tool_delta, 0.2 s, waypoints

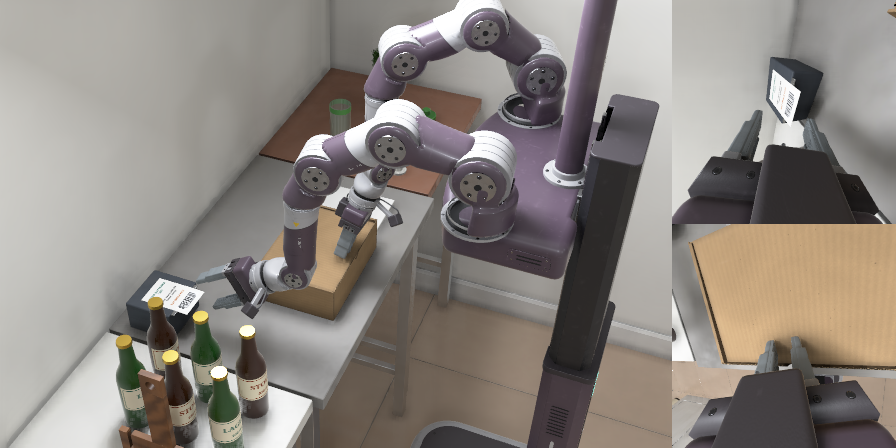R 11 1341 1547, -33 93 -15, 32 25 91, 22. L -270 1323 1392, -85 48 23, 44 88 -19, 60. Base. Camera 1443, 0 63 77, 100 0 0

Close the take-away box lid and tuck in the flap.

R499501502500500500500 L500501499500500500501 B500500500
